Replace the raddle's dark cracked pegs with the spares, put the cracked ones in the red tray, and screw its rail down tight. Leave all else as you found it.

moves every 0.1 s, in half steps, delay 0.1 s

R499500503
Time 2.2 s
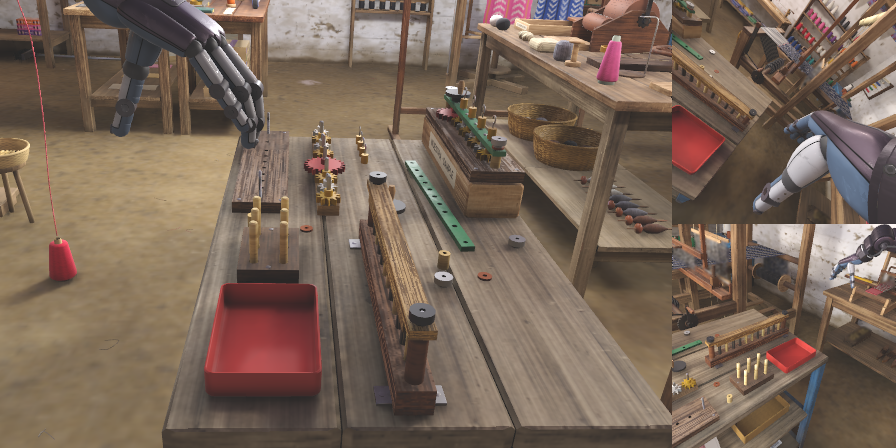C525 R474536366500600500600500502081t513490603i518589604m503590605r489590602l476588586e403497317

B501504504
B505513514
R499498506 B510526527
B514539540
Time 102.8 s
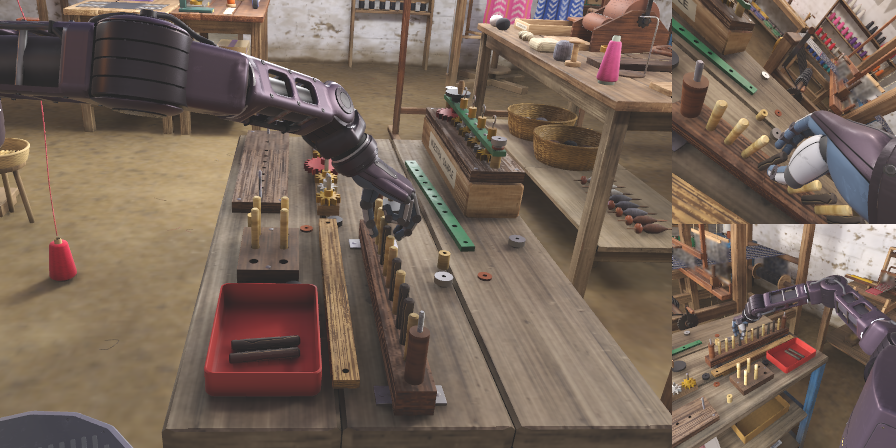C525 R524598451500600500600500506022t513522604i520557606m505557605r491534555l482533550e456532403

R497498499t500504500i500494500m500495500
Rt500504500i500495500m500495500
Rt500504500i500496500
Rt500502499i500498499m500499499
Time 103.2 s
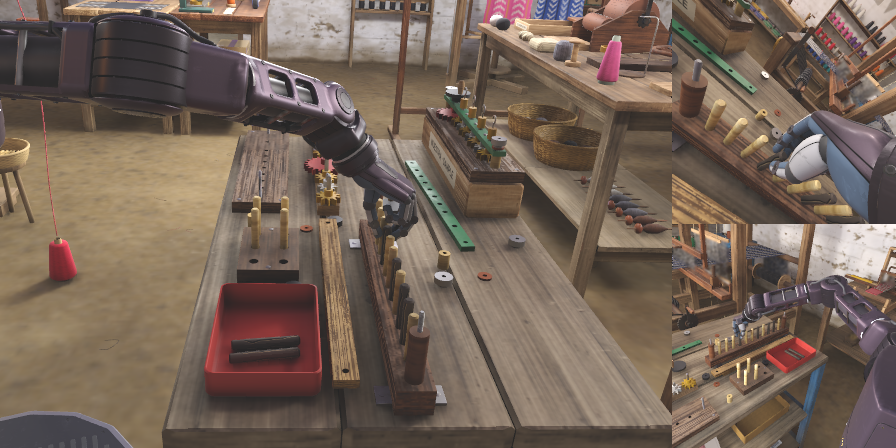C525 R524597451500600500600500506008t513528605i520549606m505549605r491534555l482533550e456532403

Rt500506498i499496499m500498499r500500499l501500499
Rt501510497i499494498m500496498r500500497l501500498
R498496501t501511497m499495498
R498486501i499494498m499494498l501500498
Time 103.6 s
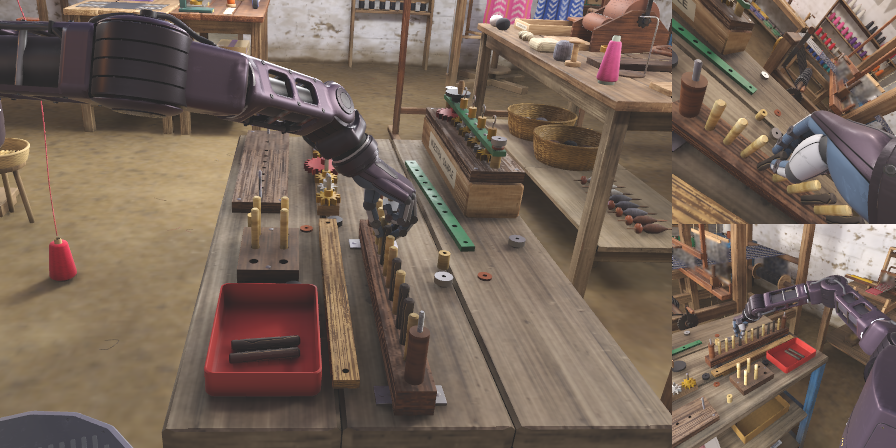C525 R524597451500600500600500506005t513530604i520547605m506548605r491534554l482533549e456532402

R496470501r500500498l501500498
R489454498r500500498
R474448491499502503500r500500498l500500498
R448462477500502514500e478472464
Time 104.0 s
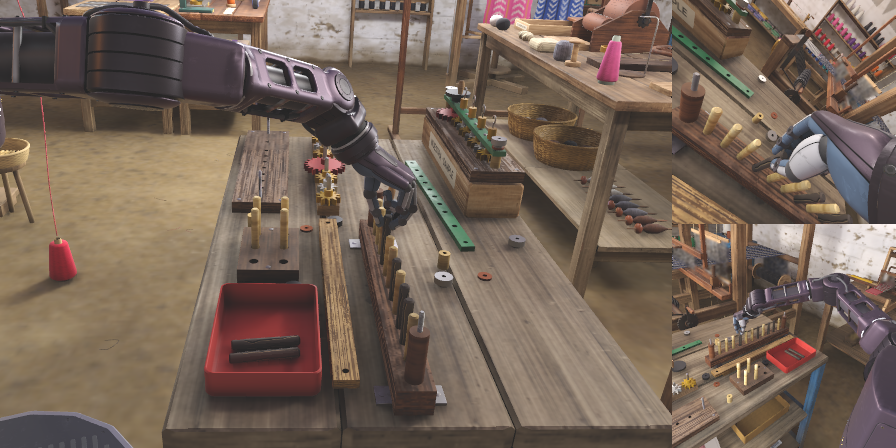C525 R524592451500600500600500506004t513531604i520547605m505548605r492534551l483533546e455530401

R425480459499504527500r500500498l500500498
R415496441498506537500
R418502427499506542500
R428506418500506543500t501510496r500501498l500501499
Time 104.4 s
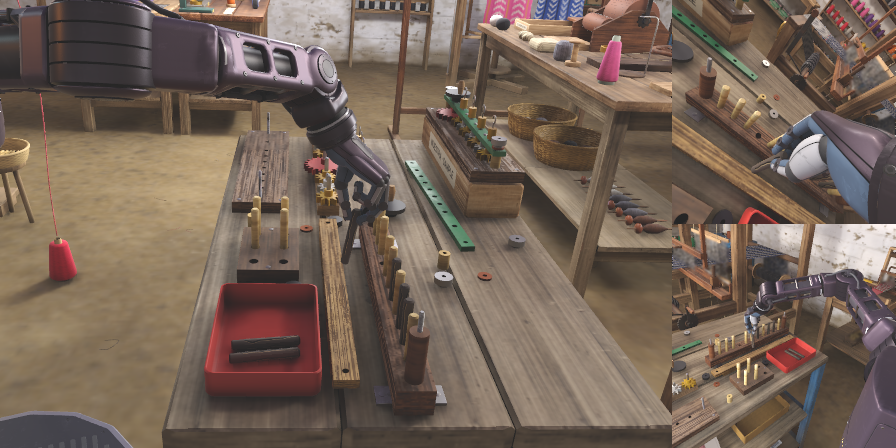C525 R510588442483599500599517503004t513531604i520547605m505547605r492534549l482533544e450526393

R437506410502506542500
R444510405501506540500
R446512404499506542500
R448518407499506542500
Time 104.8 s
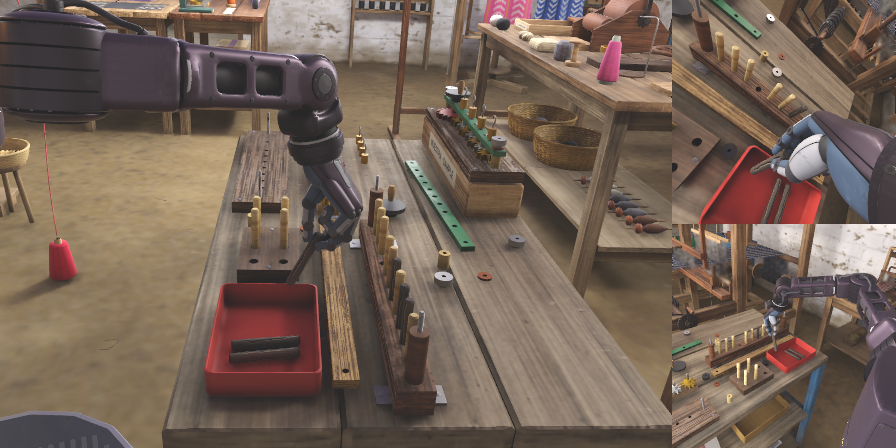C525 R498590425458591502591542499004t513531604i520547605m505547605r492534548l482534544e444529383

R451528412499506542500
R463544433500506536500
R476556456498504530500
R488552479498502518500e514508514
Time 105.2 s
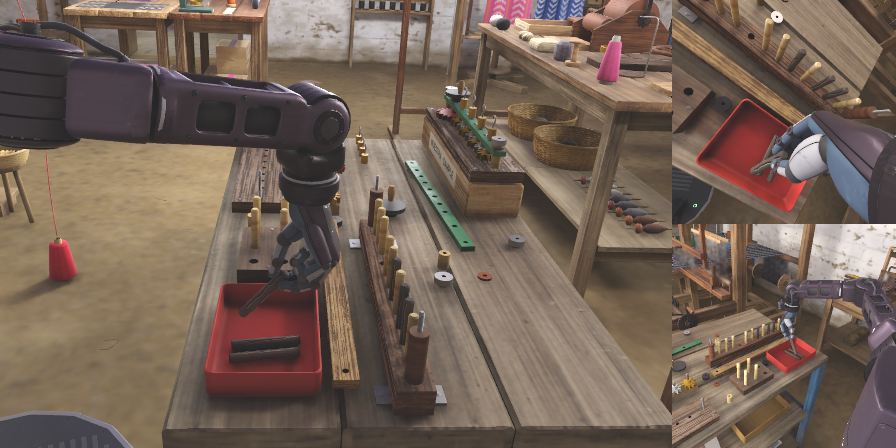C525 R489596410437577504577563496004t513531604i520547605m505547605r492534548l482534544e440532378

R496540493498502508500
R497520499
R497508499500500500500
R498500501
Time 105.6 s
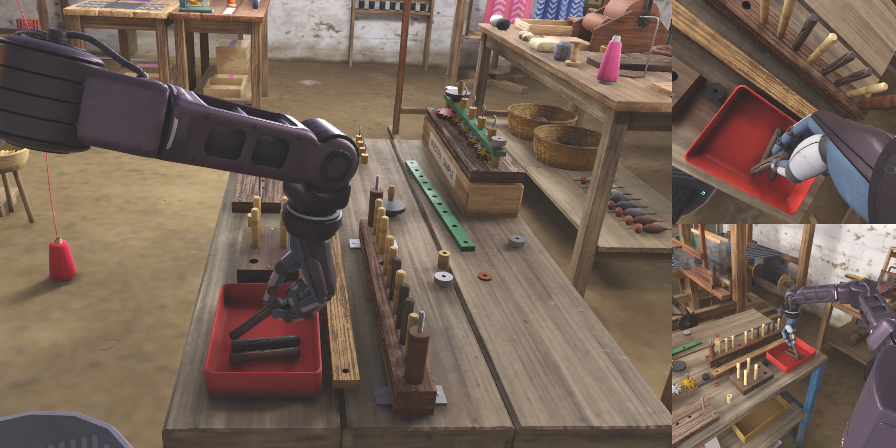C525 R488602408432573505573568495004t513531604i520547605m505548605r492534548l482534544e442534380

hold
hold
hold
Rt500509497r500501499l500501499
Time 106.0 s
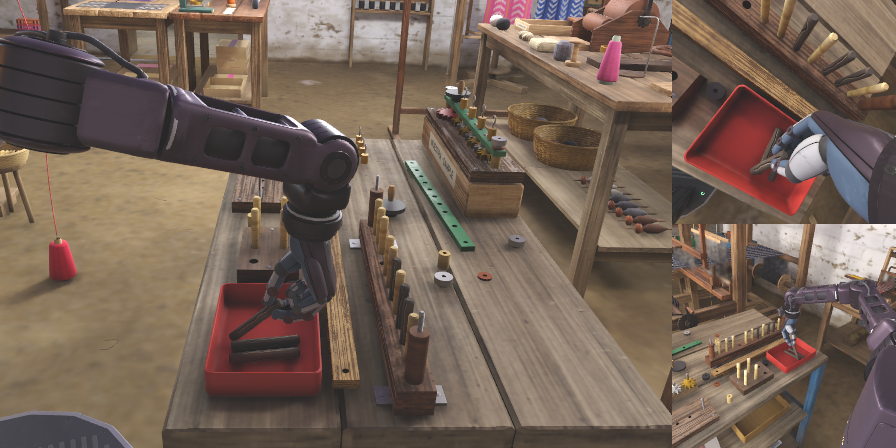C525 R488602408432573504573568495004t513531604i520547605m505548605r492534548l482534544e442534380

Rt500504499i499497499m500498499
Rt500499500i500501500m500501500r500499500l500500501
Rt500498500i500503500m500502500r500499501l500499501
Rt500496500i500505500m500504500
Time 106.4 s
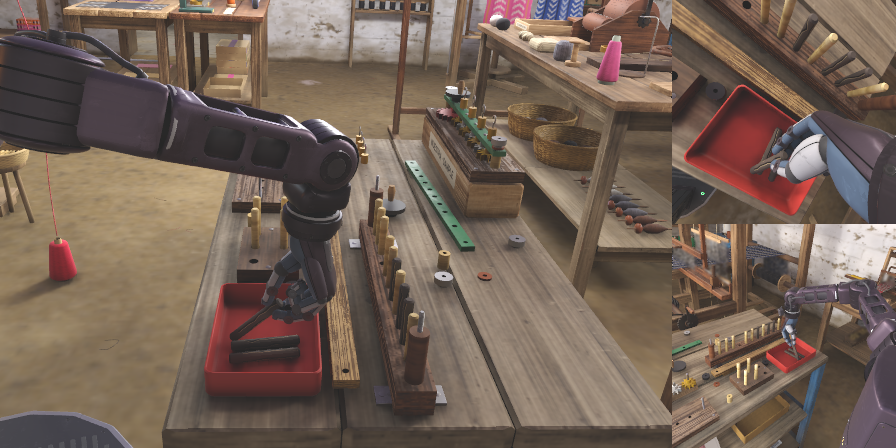C525 R488602408432573504573568495006t513529604i520548605m505549605r492534548l482534543e442534380

Rt500488500i501513500m500512500r500500502l500500501
Ri500512500m500512500l500500501
Rt500493500i500508500m500508500r500500504l501499504
Rl500500503
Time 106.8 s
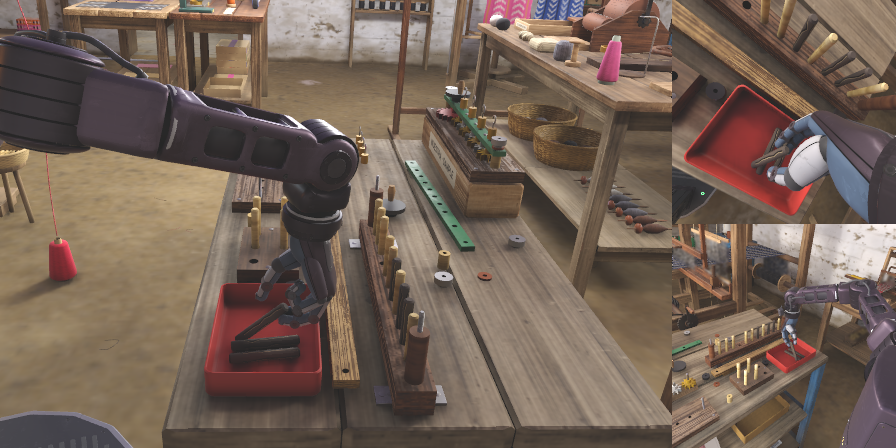C525 R488602408432573504573568495028t512519604i520560605m505560605r492534550l481534545e442534380

Rm501500500l500500503
Rr500500502l500500502
hold
Rr500500502
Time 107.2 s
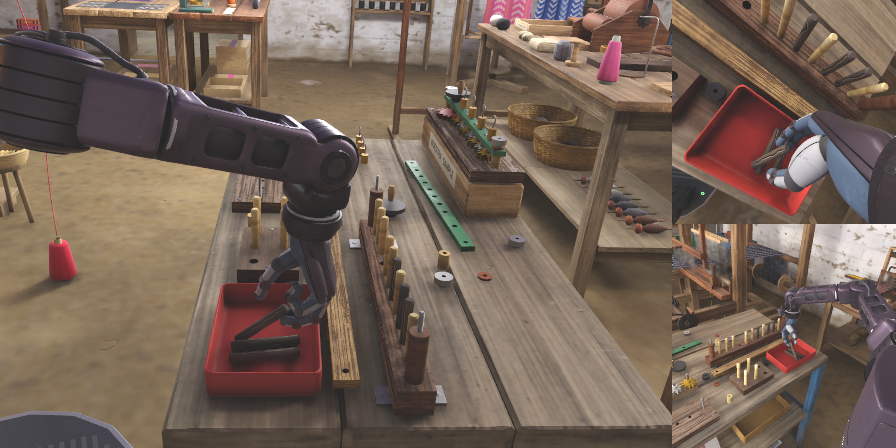C525 R488602408432573504573568495030t512518604i520561605m505561605r492534553l482533548e442534380

R504492502r500500502l500500501
R512482504
R518466512499500496500
R517450525499498488500l501500501
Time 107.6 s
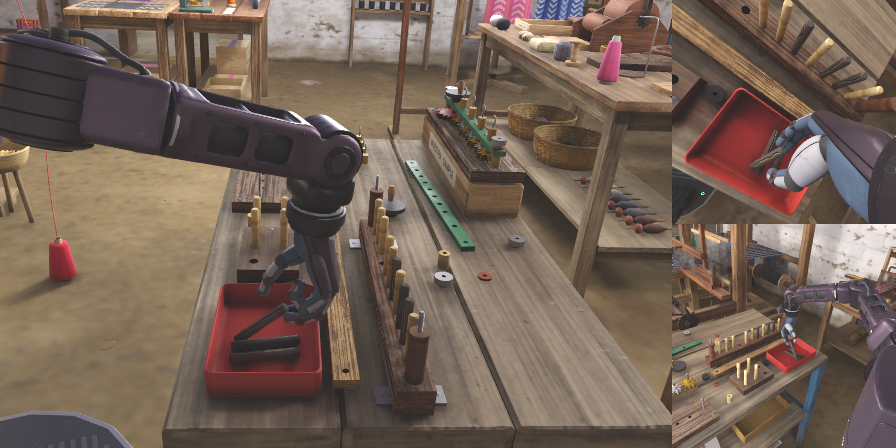C525 R490600408432574504573568495030t512518604i520561605m506561605r492534555l482533549e442534381

R509442547499496477500
R500440568501494468500
R492454585502494463500
R487472595501494461500
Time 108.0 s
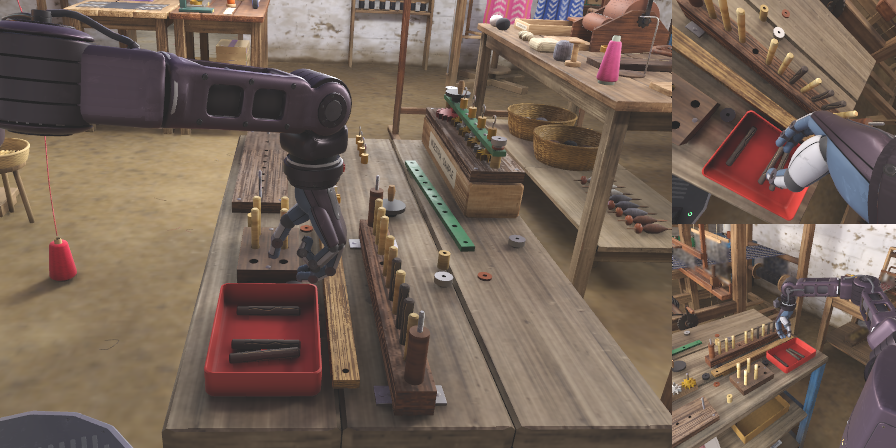C525 R492591418445583502583555497030t512518604i520561605m506561605r492534555l482533550e441530380

R483488600499494460500
R481496602501494461500e510484515
R481498602501494461500
R481498602501494461500
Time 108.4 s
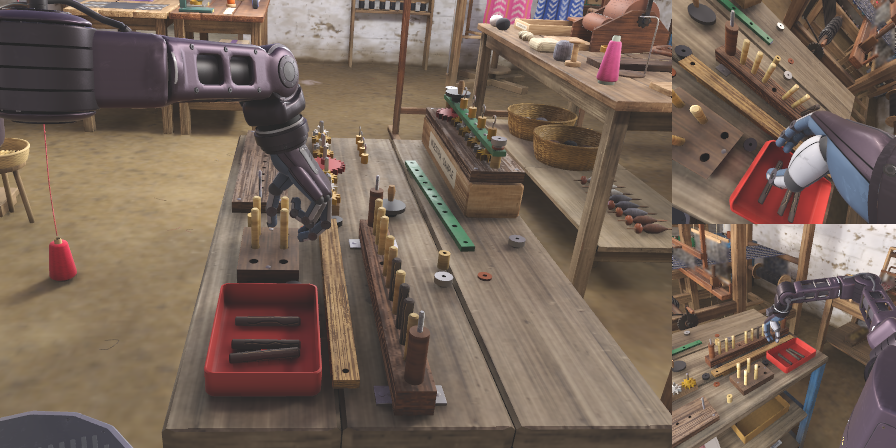C525 R490589436468595501595532501030t513518604i520561605m506561605r492534555l482533550e442528381

R481498604501494461500
R481498604502494460500
R483504593502496467500
R486512577502498477500
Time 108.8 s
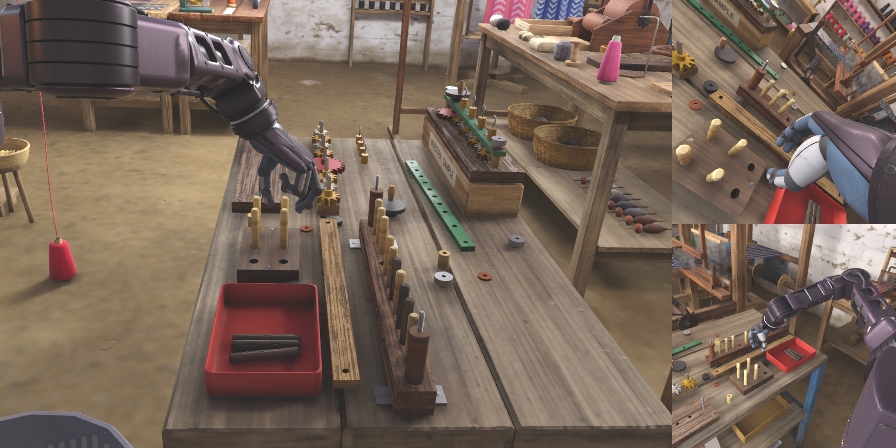C525 R487589455493600500600507505030t513518604i520561605m506561605r492534555l482533550e448525389

R491520552
R496526529499500496500
R498520511
hold
